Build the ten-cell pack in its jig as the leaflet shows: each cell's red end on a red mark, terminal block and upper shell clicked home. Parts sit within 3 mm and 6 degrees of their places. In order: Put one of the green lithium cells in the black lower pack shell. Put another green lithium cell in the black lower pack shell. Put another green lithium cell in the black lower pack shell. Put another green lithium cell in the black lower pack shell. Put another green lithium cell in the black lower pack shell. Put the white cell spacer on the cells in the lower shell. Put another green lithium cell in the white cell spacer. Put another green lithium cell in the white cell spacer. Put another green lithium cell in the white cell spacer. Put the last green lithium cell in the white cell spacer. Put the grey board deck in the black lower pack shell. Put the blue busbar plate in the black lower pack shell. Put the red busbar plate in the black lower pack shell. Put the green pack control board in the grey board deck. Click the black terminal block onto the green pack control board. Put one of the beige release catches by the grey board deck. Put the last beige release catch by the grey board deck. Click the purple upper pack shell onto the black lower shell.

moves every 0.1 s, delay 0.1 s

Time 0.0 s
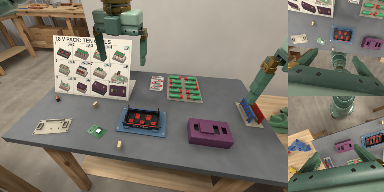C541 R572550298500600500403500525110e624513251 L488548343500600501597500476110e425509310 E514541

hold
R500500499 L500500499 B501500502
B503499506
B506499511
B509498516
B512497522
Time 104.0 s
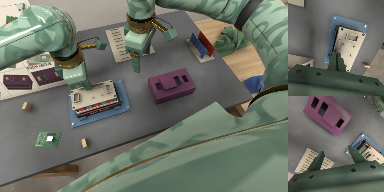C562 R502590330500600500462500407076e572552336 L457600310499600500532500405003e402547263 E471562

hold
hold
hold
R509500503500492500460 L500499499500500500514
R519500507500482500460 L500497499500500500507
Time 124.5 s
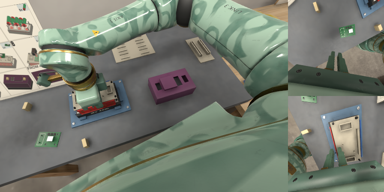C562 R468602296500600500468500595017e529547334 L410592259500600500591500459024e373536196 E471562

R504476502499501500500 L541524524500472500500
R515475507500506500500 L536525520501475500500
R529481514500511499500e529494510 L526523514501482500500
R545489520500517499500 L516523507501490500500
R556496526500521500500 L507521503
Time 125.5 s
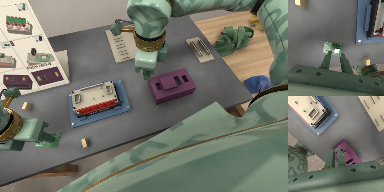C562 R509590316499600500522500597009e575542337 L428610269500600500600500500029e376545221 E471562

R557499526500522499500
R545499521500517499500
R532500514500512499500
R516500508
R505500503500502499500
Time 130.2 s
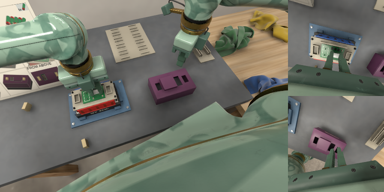C562 R534590328500600500552500585009e606538322 L464600305500600500595500532017e404536266 E471562

hold
L500500500500500500500
hold
L499491499
L498477499
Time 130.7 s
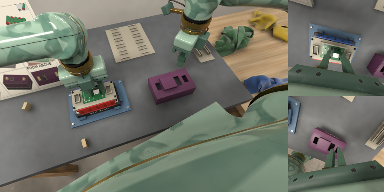C562 R534590328500600500552500585009e606538322 L464600305500600500595500532034e404536266 E471562

L487474497500502500500
L467482494500506500500e476495480
L448493491500510500500e465506468
L434501489499512500500e461511459
L428505488499512500500
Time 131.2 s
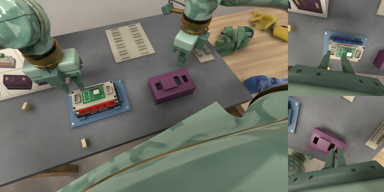C562 R534590328500600500552500585009e606538322 L447591302500600501598500522034e395532257 E471562

L427507487500513500500
L427508487500513500500
L426507487499513501500
L426507487499513501500
L426507487500513501500
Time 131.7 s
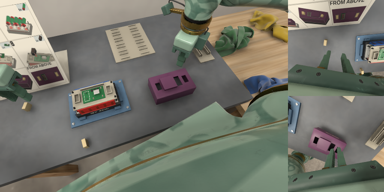C562 R534590328500600500552500585009e606538323 L411594296501600500600499500034e378539232 E471562

L426507487500513501500
L426507487500513501500
L427507488500513500500
L427507488500512500500
L432508488500512501500
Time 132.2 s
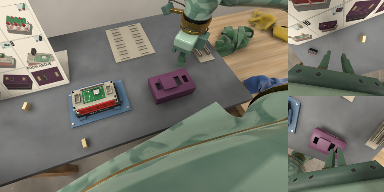C562 R534590328500600500552500585009e606538322 L367598289501600499596498473034e375543218 E471562

L443510490500511502500
L461514493500507501500
L479520496501503501500
L491520499
L497511500
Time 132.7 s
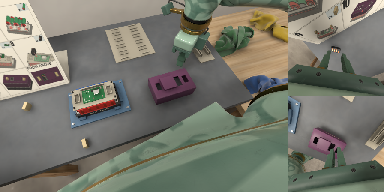C562 R534590328500600500552500585009e606538322 L345606284501600499592499460034e376547219 E471562

hold
L501500501500500501500
hold
hold
hold
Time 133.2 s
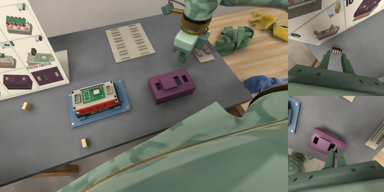C562 R534590328500600500552500585009e606538323 L344608285500600500592500460034e376548220 E471562

hold
hold
hold
L501499500
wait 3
L500503500500500500514
L500506500
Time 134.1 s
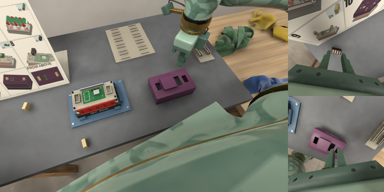C562 R534590328500600500552500585009e606538323 L345608285500600500592500460035e376548220 E471562

L501507500500501500500
L501508499
L501511499
L501513499
L500509500
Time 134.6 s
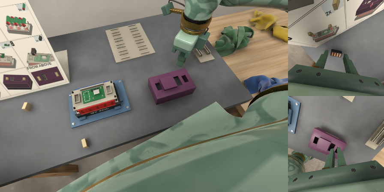C562 R534590328500600500552500585009e606538323 L345613285500600499591500459048e376550220 E471562

hold
hold
hold
L500499499500500500478
hold
hold
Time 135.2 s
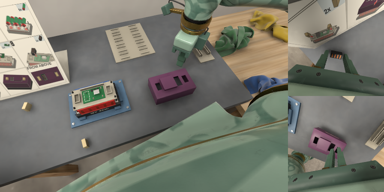C562 R534590328500600500552500585009e606538322 L345615285500600500591500459035e377551221 E471562

hold
L501493500
L503480500
L513473502500502500500
L529475505500506500500
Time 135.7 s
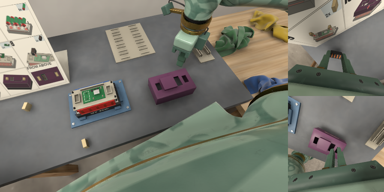C562 R534590328500600500552500585009e606538322 L346609285500600500591500459035e376550220 E471562

L546482507500510499500
L560486509500513499500
L567488510500515499500
L570489510500515499500
L571489511499515499500
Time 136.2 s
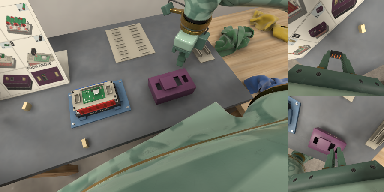C562 R534590328500600500552500585009e606538323 L371601289499600501582501443035e375546217 E471562

L570489511499515499500
L569489511500515499500
L571488511500515499500
L571489510500515499500
L569489511500515499500
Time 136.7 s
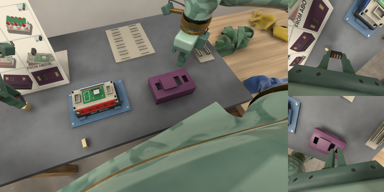C562 R534590328500600500552500585009e606538323 L412595296499600500561501420035e378544230 E471562

L570489511500515499500
L569489510500514499500
L564491509500514500500
L553495508500513500500
L538504506500509499500
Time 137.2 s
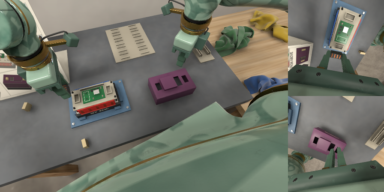C562 R534590328500600500552500585009e606538323 L448590301499600500537500407035e391540253 E471562

L520515503
L508517500
L503510499
L501503500
hold
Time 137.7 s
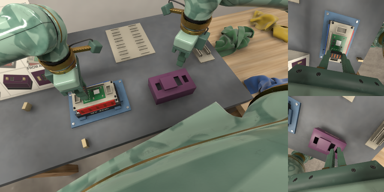C562 R534590328500600500552500585009e606538323 L457595303500600500532500405035e398544260 E471562

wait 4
L499499499
hold
L500500499
hold
hold
L500502499e500506499
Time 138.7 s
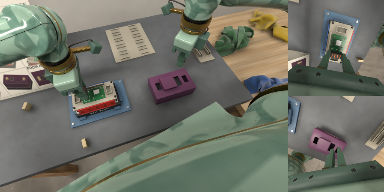C562 R534590328500600500552500585009e606538323 L456595303500600500532500405035e398544260 E471562

L500505499501500500500
L499505499
L500504499
L500505500
L500505500
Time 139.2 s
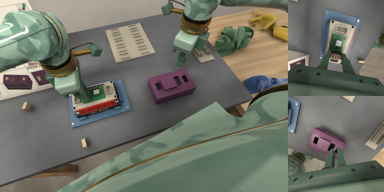C562 R534590328500600500552500585009e606538322 L456597302500600501532501405035e398547259 E471562

L500503500
hold
hold
L500503499
L500505499
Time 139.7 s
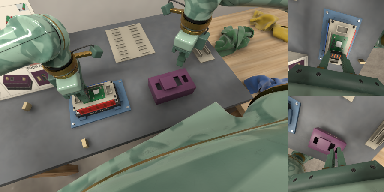C562 R534590328500600500552500585009e606538323 L456599303500600501532501405035e398548259 E471562

hold
hold
L500501500
L500498499
L500497499
hold
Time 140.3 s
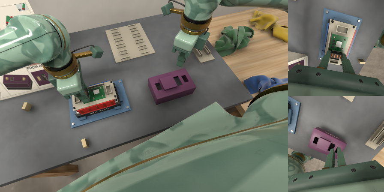C562 R534590328500600500552500585009e606538322 L456599302500600501532501405035e398547259 E471562

L500498500
hold
hold
hold
L500501499
L500502499
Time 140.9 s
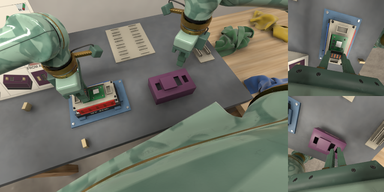C562 R534590328500600500552500585009e606538322 L456598302500600501532501405035e398547259 E471562

L500502500
hold
hold
L500500500500500500514
L500500499500500500507
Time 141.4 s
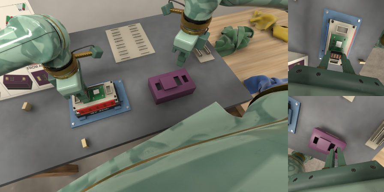C562 R534590328500600500552500585009e606538323 L456599302500600501532501405035e398547259 E471562

hold
hold
L500497500
L500487500
L501476499500501500500
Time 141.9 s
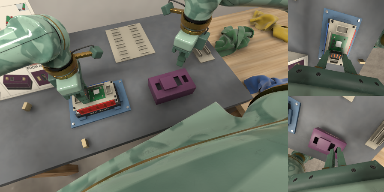C562 R534590328500600500552500585009e606538322 L456599302500600501532501405042e398547259 E471562

L501474493500506500500
L501480486500513500500
L501492479500524500500
L500503473500534500500e492515490
L501509469499539500500e492522488
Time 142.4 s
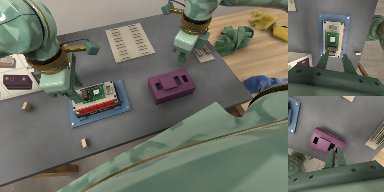C562 R534590328500600500552500585009e606538322 L456589297500600501511501401042e395541258 E471562

L501511467499540500500e493522487
L502512465499540500500e493522486
L501512465499540500500e494521486
L501511468500540500500e496521487
L501511471500538500500e498521487
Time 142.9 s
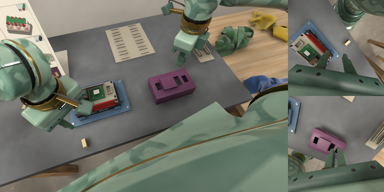C562 R534590328500600500552500585009e606538323 L457595279500600501440501420042e391553250 E471562

L501512477499529501500e499519489
L501514483499519500500
L501519489500510500500
L500521494
L500513497
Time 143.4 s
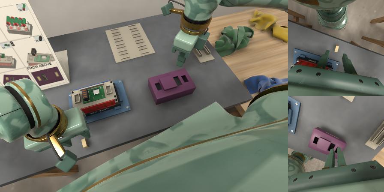C562 R534590328500600500552500585009e606539323 L457603268500600501410500457042e391564243 E471562

L500504499
L500501500500500500500
hold
hold
hold
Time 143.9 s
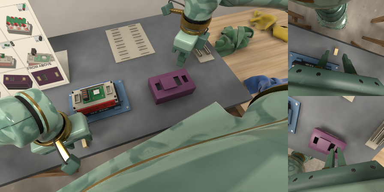C562 R534590328500600500552500585009e606538323 L457607267500600501410500457042e391568241 E471562

L500505499500500500482
L500512499499500500500
L500517500
L501519500
L501512499
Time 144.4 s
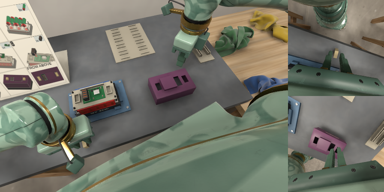C562 R534590328500600500552500585009e606538323 L457613267500600499410500457024e392571239 E471562

hold
hold
hold
L500500500500500500476
hold
hold
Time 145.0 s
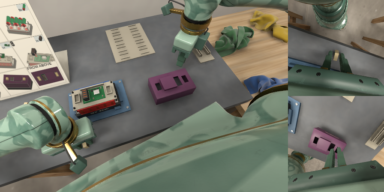C562 R534590328500600500552500585009e606538323 L457615267500600500410500457023e393574238 E471562

hold
L500491500
L500478501e496484512
L498469510500501498500e495478513
L494466524500502495500e494478510
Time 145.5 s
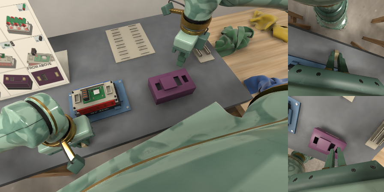C562 R534590328500600500552500585009e606538323 L457610268500600500410500457011e392571240 E471562

L490466539499504492500e496483508
L487467551499505490500e501489510
L486470556500505489500e505494512
L487477551500504489500
L490492538501503491500
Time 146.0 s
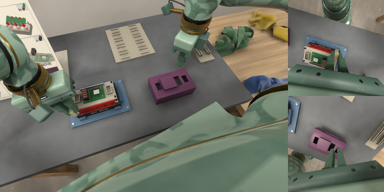C562 R534590328500600500552500585009e606538322 L452592289515599497408513464011e392562246 E471562

L495511520
L498518507
L500511501
hold
L500501499
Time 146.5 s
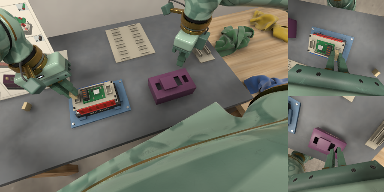C562 R534590328500600500552500585009e606538322 L449594300523597498408521467011e395566248 E471562

hold
hold
hold
L500501499
L500502499
L500502499
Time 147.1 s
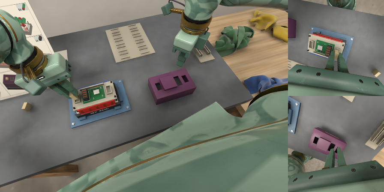C562 R534590328500600500552500585009e606538322 L449595300523597498408521466011e395567247 E471562

L500502499
L501503500
L500504500
L498502500
L497500501500500501500
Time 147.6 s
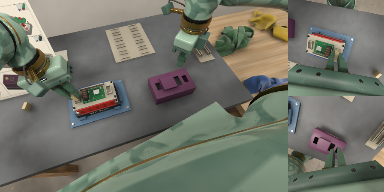C562 R534590328500600500552500585009e606538322 L449596300523597498408521467011e396568247 E471562

L499501500501501504500
L501502500501501508500
L501503499501501511500
L501503499502500511500
L501503499502500510500
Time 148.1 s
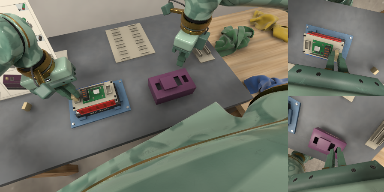C562 R534590328500600500552500585009e606538322 L449598300512599499406511468011e396566249 E471562

L501502499501500509500
L501501500501500506500
hold
hold
hold
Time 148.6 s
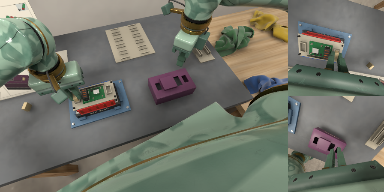C562 R534590328500600500552500585009e606538322 L449599300499600501405500468011e397562253 E471562

L500500499500500500515
L500500499500500500507e502504499
hold
hold
L500492500
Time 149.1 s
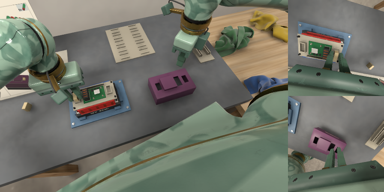C562 R534590328500600500552500585009e606538323 L449599300499600501405500468018e398564252 E471562

L500477500
L492471500500501500500
L477477499499504500500
L458490498499507499500
L441506498499510499500
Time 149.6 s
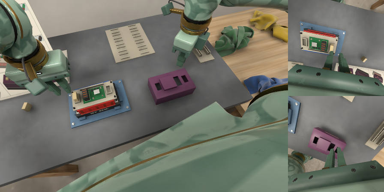C562 R534590328500600500552500585009e605538322 L442589300499600501404500472018e394555252 E471562

L432516498499512500500e480516463
L430519498500512500500
L436519498500511500500
L446520498500510501500
L463522498500507501500
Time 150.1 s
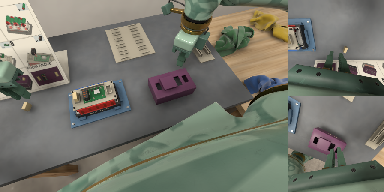C562 R534590328500600500552500585009e606538322 L407597299501600500400501493018e385563234 E471562

L480525499
L493520500
L499510500
L500503500
hold
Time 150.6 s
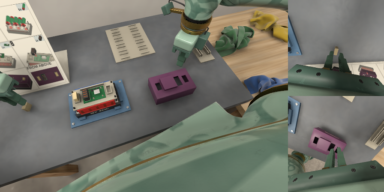C562 R534590328500600500552500585009e606538322 L399606298500600499400500497018e387571230 E471562

hold
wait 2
L500504499500501500506e504507499
L500510499
L500517499
L501519500501501501500
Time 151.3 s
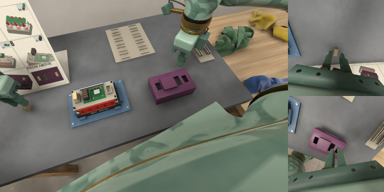C562 R534590328500600500552500585009e606538323 L399609298500600499400500498024e389573230 E471562

L501512500
hold
L500500499500500500500
hold
L500499500500500500476
L500499500
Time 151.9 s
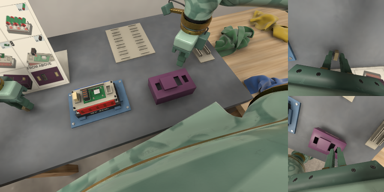C562 R534590328500600500552500585009e606538322 L399614298500600500400500498024e391577229 E471562

hold
hold
L500497500
L501486500
L505475502500499500500
L519473509499497501500
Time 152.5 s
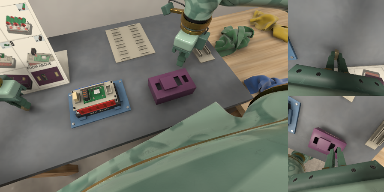C562 R534590328500600500552500585009e606538322 L399611299499600500400499499011e390575229 E471562

L534476516498496503500
L548479523498495504500
L556482526498493504500e516471547
L560484523497493504500
L563483517497493504500
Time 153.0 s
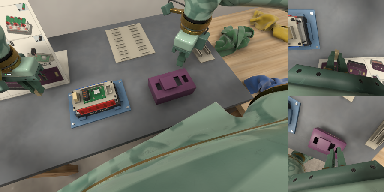C562 R534590328500600500552500585009e606538322 L419599308494600497401493490011e392562246 E471562

L566483509498492504500
L566483502498492504500
L566483495497493504500
L564485490496493504500
L556491489497494503500e538482522
